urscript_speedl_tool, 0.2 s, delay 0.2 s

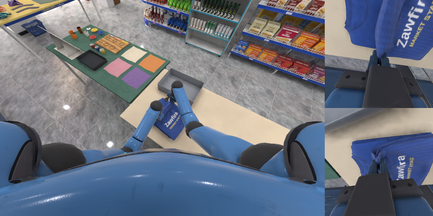R 82 798 487, -8 100 6, 78 10 -61, 12. L -43 797 329, -4 100 6, 78 6 -62, 13. Base. Head 0 62. Camera 945, 0 88 47, 100 0 0

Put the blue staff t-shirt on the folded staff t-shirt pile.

speedl(in_tool([0.000, -0.014, 0.016, 0.00, 0.00, 0.00]), a=5) # right
rq_move(238) # right
speedl(in_tool([0.003, -0.016, 0.021, -0.04, -0.02, 0.00]), a=5) # left
rq_move(234) # left
set_base([0.000, 0.000, 0.00])
set_head([0.00, 0.00])
